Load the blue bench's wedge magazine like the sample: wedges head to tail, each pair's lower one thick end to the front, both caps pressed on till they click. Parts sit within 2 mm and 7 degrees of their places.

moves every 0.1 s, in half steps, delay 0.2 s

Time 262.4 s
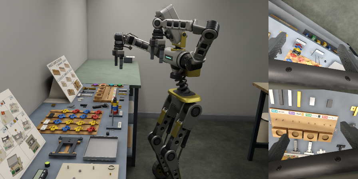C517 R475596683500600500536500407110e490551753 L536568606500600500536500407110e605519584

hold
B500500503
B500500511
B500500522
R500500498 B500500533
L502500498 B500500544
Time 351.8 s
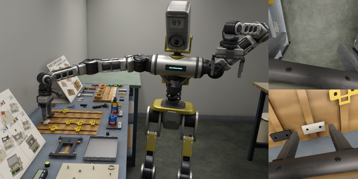C517 R385643556500600500500500400064e439581604 L610568524500600500598500479110e666519569

hold
R504516501
R506532501
R504534501
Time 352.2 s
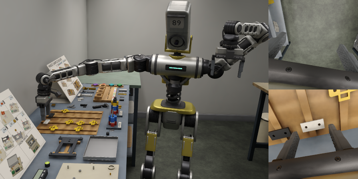C517 R384643556500600500500500400064e439581603 L611568524500600500598500479110e666519569

R502528498
R500516500
hold
hold
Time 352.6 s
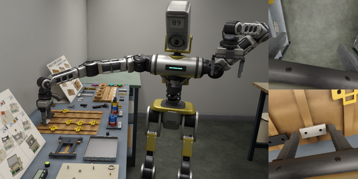C517 R385650556500600500500500400064e439583603 L610568524500600500598500479110e666519569

R500500500500502500460
R500500500500500500460
R500500500500500500460
R500500500500500500490
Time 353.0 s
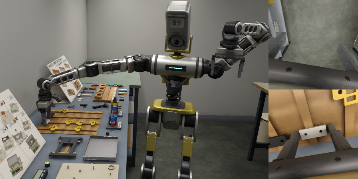C517 R385651556500600500500500400054e439583603 L611568524500600500598500479110e666519569

R500496500500500500490
R504480501500500500490
R512460500
R536440499
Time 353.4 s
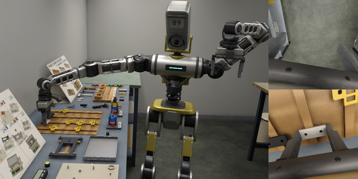C517 R385650556500600500500500400054e439583603 L611568524500600500598500479110e666519569

R561430500
R580434503
R593444502
R601456501
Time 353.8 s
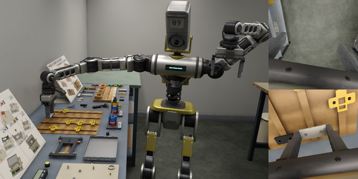C517 R392639556499600500500500400054e438578612 L610568524500600500598500479110e666519569

R607464500
R609470500500498498500
R609474502
R609480500
